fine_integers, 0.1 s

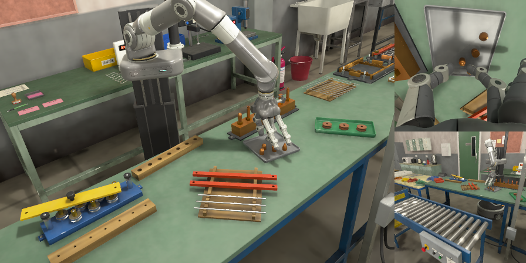R 418 503 76, -1 0 -100, 94 35 -1, 27, tips 0 -26 176, 30 125 157, 0 24 178, -30 125 157. Base. Camera 1590 191 801, -87 2 -50, 7 99 -9
41758,50348,7624,-17917,-25787,105,2659,0,-2611,17576,3034,12488,15664,0,2378,17772,-3034,12474,15700,0,0,0

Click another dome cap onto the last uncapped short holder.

42609,49938,6590,-17923,-25820,21,2722,0,-2659,17589,3034,12478,15675,0,2413,17783,-3034,12464,15710,9,0,-4
